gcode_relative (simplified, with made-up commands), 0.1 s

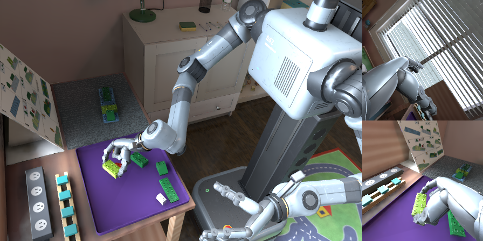R 649 -32 62, 46 24 -85, 34 -94 -8, 37, tips 15 10 124, 27 83 125, 6 44 64, -13 42 57. L 498 320 296, 78 -62 3, -62 -78 8, 96, tips 17 13 122, 29 -106 123, 6 -107 125, -18 -107 121. Base. Camera 732 543 849, -34 -63 -70, -92 38 10

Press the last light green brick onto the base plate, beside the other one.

T1 G91 G1 X-3.7 Y-21.8 Z3.7 A0.2 B0.0 C3.2 S21.8
